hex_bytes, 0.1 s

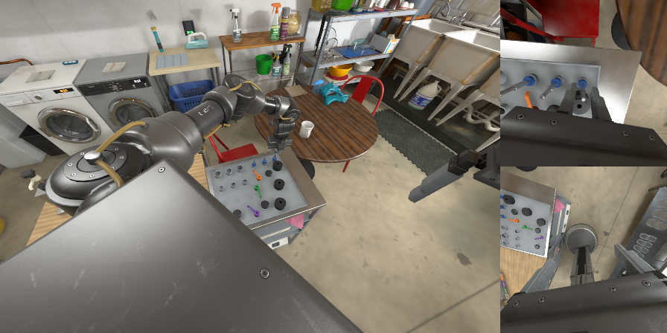R 303 229 81, 0 100 0, 75 0 -67, 110. L 135 659 592, -2 99 14, 99 0 17, 26. Base. Head 42 53. Camera 1588, 0 80 60, 100 0 0

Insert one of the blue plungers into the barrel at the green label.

8008008008008008000007F97FD82E8087FA7FEC2D800800800800800
